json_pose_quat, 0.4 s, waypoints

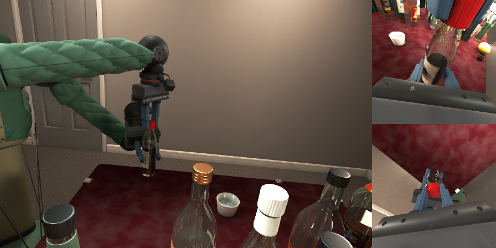R 715 375 223, 1 -1 -100, 19 -98 1, 29. L 724 372 111, 87 -28 -41, -31 -95 -1, 43. Camera 1262 -16 476, -66 66 -35, 68 73 9
{"right": {"position": [0.715, 0.375, 0.223], "rotation": [0.004, 0.995, 0.098, 0.005], "gripper": 0.029}, "left": {"position": [0.724, 0.372, 0.111], "rotation": [0.083, 0.829, -0.135, 0.536], "gripper": 0.043}}

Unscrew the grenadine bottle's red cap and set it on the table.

{"right": {"rotation": [0.003, 0.858, 0.514, 0.000], "gripper": 0.019}, "left": {"position": [0.724, 0.370, 0.111], "rotation": [0.115, 0.818, -0.184, 0.532], "gripper": 0.033}}
